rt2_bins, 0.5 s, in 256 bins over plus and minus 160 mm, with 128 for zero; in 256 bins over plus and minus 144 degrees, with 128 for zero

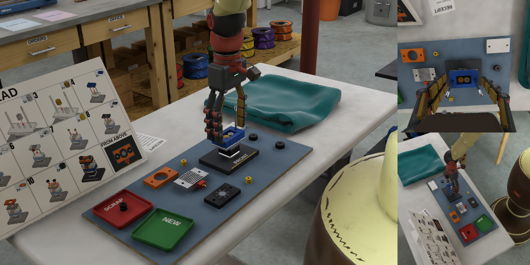R 553 -297 99, 1 0 -100, -13 -99 0, 90. Camera 4 551 631, 53 -70 -47, -81 -58 -6

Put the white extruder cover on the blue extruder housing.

0 137 111 191 128 128 128 81
